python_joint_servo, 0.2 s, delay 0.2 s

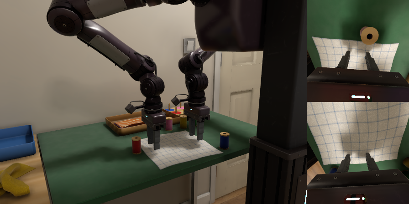R joints 69 2 -118 101 -66 -25 101, 247 30 812, 0 0 -100, 100 -4 0, 43. L joints 71 55 -124 122 -50 -34 56, 256 209 811, 1 0 -100, 100 -3 1, 43. Torso joints 818. Base. Camera -472 554 1164, 88 -42 -24, -44 -90 -2
right.servo_j([1.211, 0.033, -2.056, 1.764, -1.148, -0.444, 1.759])
right.gripper.move(0.043)
left.servo_j([1.245, 0.951, -2.168, 2.125, -0.866, -0.594, 0.983])
left.gripper.move(0.043)
torso.move(0.818)
base.move(0.000, 0.000, 0.000)

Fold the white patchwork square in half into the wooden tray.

right.servo_j([1.183, 0.027, -2.078, 1.722, -1.115, -0.456, 1.724])
left.servo_j([1.211, 0.930, -2.176, 2.080, -0.819, -0.599, 0.948])
